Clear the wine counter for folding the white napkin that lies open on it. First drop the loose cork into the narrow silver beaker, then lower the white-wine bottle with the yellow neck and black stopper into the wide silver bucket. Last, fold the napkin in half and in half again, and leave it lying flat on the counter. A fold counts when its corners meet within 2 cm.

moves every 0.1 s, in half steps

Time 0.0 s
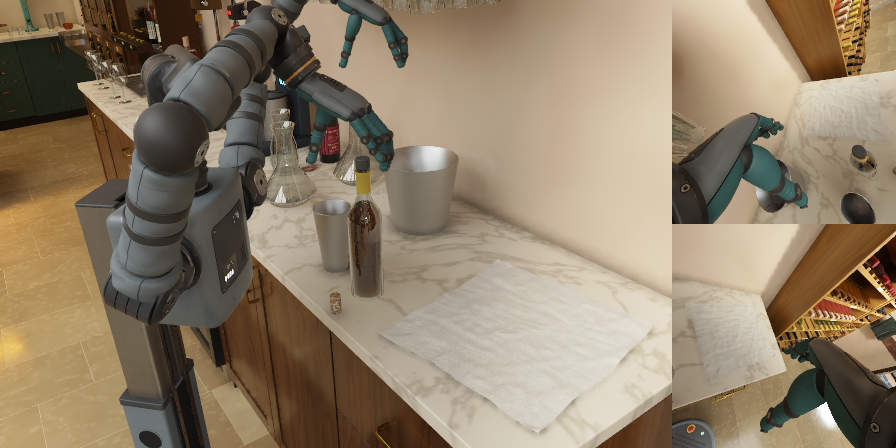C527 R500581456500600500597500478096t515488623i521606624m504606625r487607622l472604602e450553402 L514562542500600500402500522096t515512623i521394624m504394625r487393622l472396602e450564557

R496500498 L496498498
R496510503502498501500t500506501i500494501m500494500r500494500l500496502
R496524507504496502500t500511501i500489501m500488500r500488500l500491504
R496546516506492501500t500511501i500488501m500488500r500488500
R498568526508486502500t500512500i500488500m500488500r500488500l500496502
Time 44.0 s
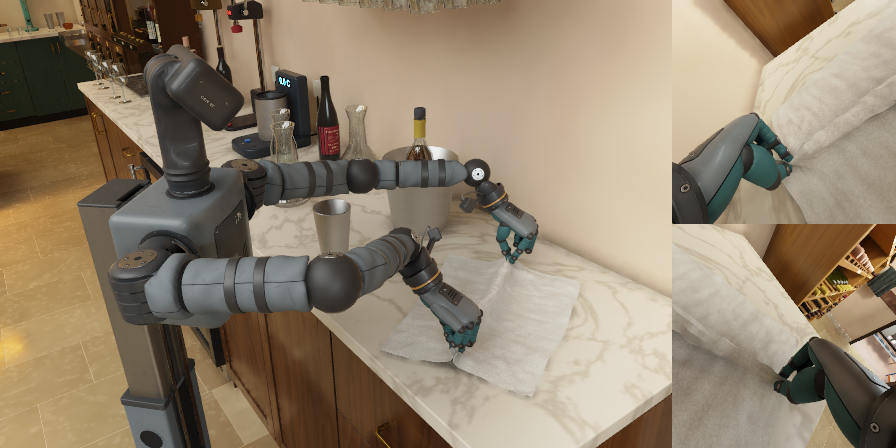C527 R546674456501600502585500448000t515538625i517550625m506545563r490543555l478542551e491608410 L592674529504600507415500552000t510469623i519461621m507455563r490457556l478458551e504623541

R496500495
L494498499
hold
hold
R505486494499500497500 L499484493499500497500
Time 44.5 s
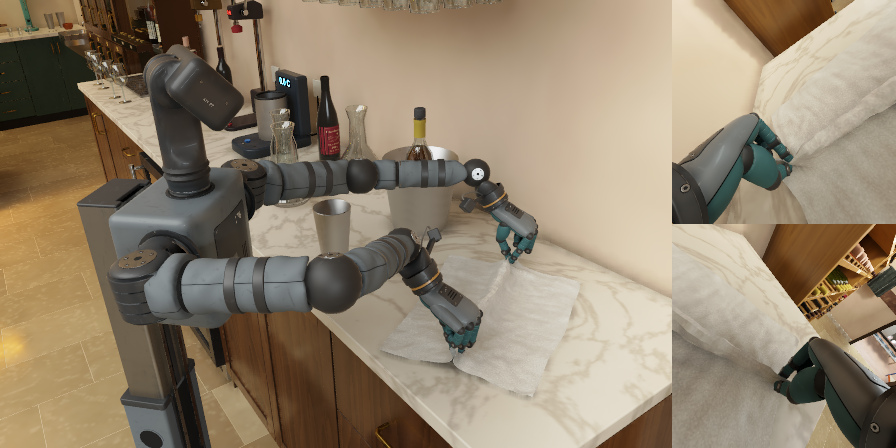C527 R546674455501600502585500448000t515538625i517550625m506545563r490543555l478542551e491608410 L592674529504600507415500552000t510469623i519461621m507455563r490457556l478458551e504623541

R516470486 L508470488499498493500
R530454477498498495500 L518452482497494489500
R539442473497498492500 L523440478497494487500
R545432469497498492500 L526432475497492485500
R547430470496496491500 L528430476498492483500
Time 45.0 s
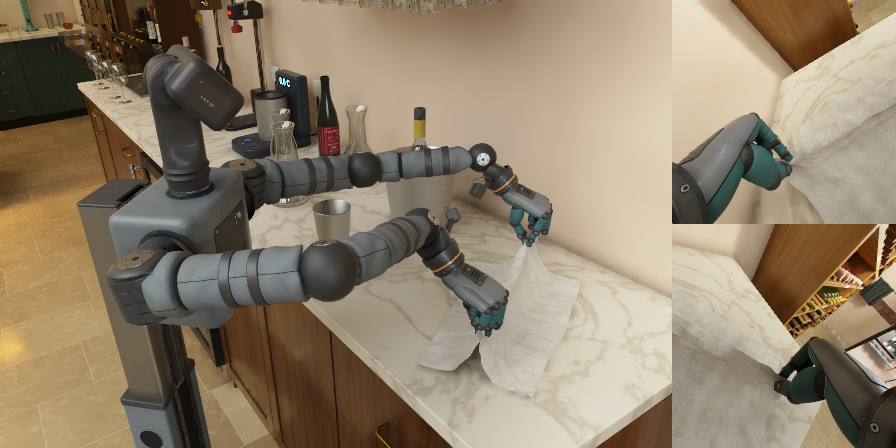C527 R557659449507600500586494449000t515538625i517550625m506545563r490543555l478542551e490602408 L600659524515599504412512547000t510469623i519461621m507455563r490457556l478458551e506618539

R547430470496496491500 L529428474498492483500
R544430471498498490500 L529430474497492485500
R544432471498498490500 L528432476497492485500
R541438472496498491500 L524438476498494486500
R529452479497498492500 L515452483499496488500
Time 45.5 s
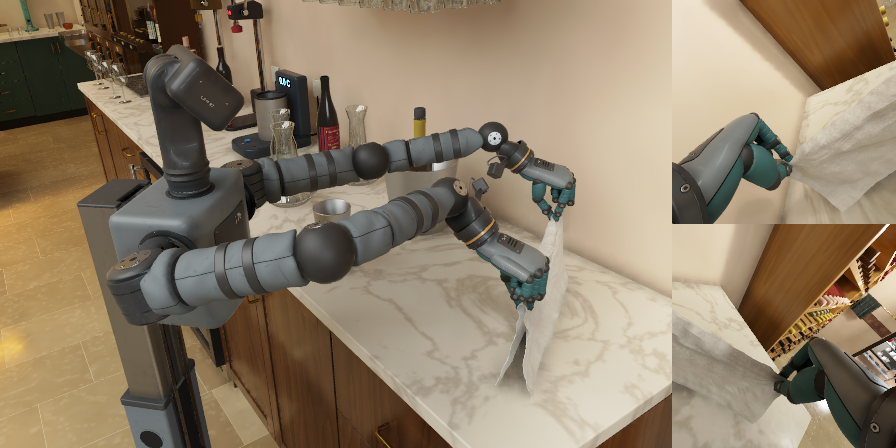C527 R570641441515599497586485452000t515538625i517550625m506545563r490543555l478542551e489596410 L610641518528596503412525541000t510469623i519461621m507455563r490457556l478458551e509610530

R518468487498498495500 L508468488498496490500
R506484492 L497484492
R499496497
L489498499
hold
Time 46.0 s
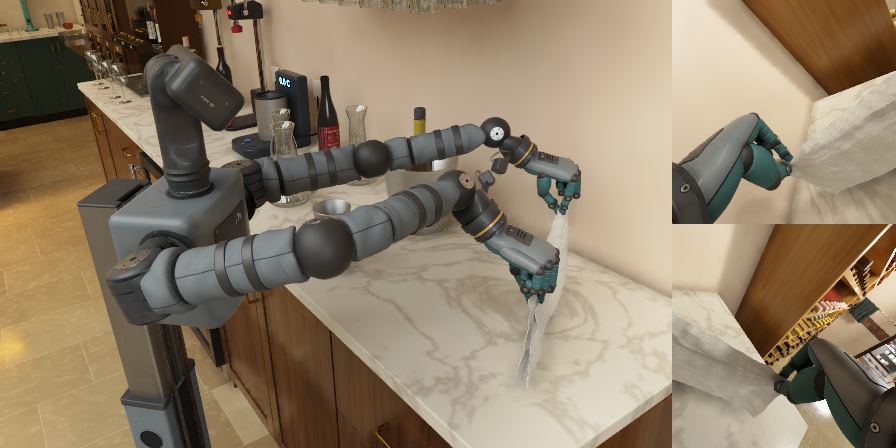C527 R573638440517599496587484453000t515538625i517550625m506545563r490543555l478542551e489595411 L611638517531595503412527539000t510469623i519461621m507455563r490457556l478458551e510608528

hold
hold
hold
L490500497
hold
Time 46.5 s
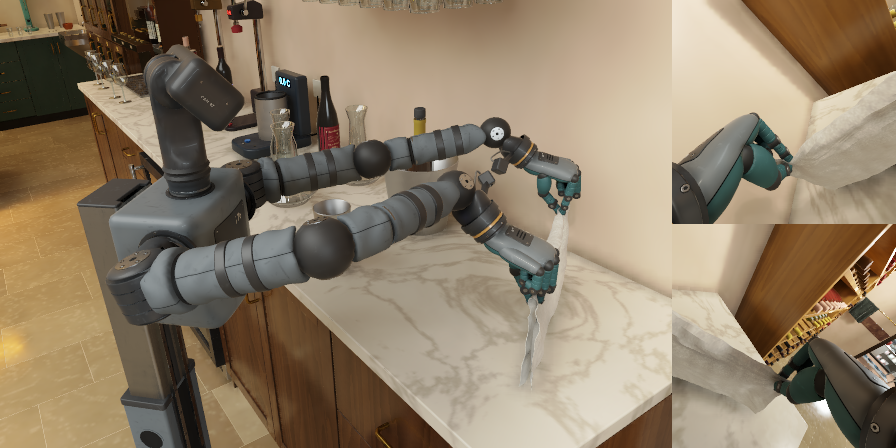C527 R573638440517599496587484453000t515538625i517550625m506545563r490543555l478542551e489595411 L612638517531595503412527539000t510469623i519461621m507455563r490457556l478458551e510608527

hold
hold
hold
hold
hold
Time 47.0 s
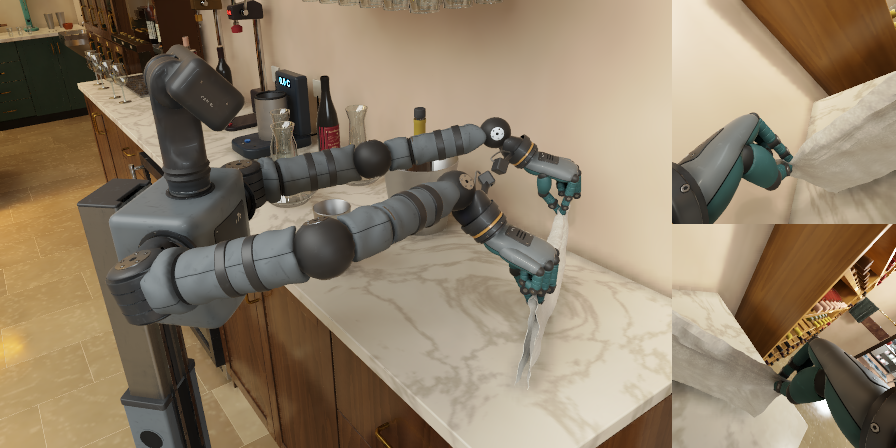C527 R573638440517599496587484453000t515538625i517550625m506545563r490543555l478542551e489595411 L612638517531595503412528539000t510469623i519461621m507455563r490457556l478458551e510608527

hold
hold
R492500498 L488500498
R482506504 L478506504
R469514511 L465514511501500503500e481518555
